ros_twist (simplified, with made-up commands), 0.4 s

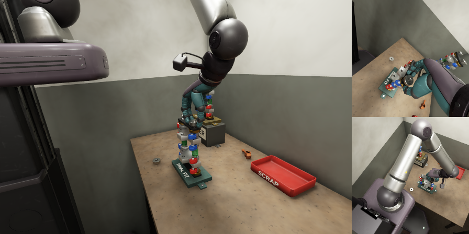R 374 -102 210, 1 0 -100, -10 99 0, 35, tips 15 22 125, 24 72 126, 6 71 125, -10 40 63, -22 40 57. Base. Camera 165 -512 372, 33 89 -30, 93 -36 -6

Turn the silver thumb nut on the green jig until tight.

twist: {linear: {x: 0.000, y: 0.000, z: 0.000}, angular: {x: 0.00, y: 0.00, z: 0.00}}
gripper: {position: 0.028}
thumb: {thumb_x: 0.000, thumb_y: 0.013, thumb_z: 0.000}
index: {index_x: 0.000, index_y: -0.015, index_z: 0.000}
middle: {middle_x: 0.002, middle_y: -0.014, middle_z: 0.002}
ring: {ring_x: 0.000, ring_y: -0.001, ring_z: 0.005}
little: {little_x: 0.001, little_y: -0.003, little_z: 0.005}
cmd_vel: {linear: {x: 0.000, y: 0.000}, angular: {z: 0.000}}
